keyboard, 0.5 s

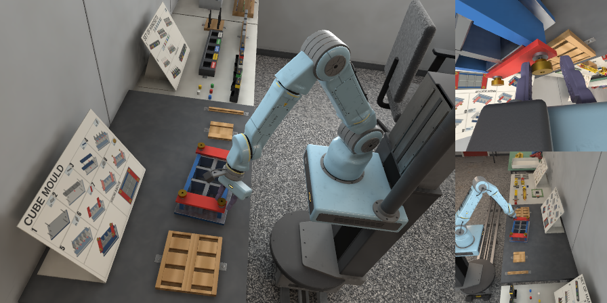R 57 834 608, -33 88 -33, 71 0 -70, 38. Base. Camera 928, 7 71 70, 100 -10 0

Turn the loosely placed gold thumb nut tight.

> a5 r1 w2 i6 l6
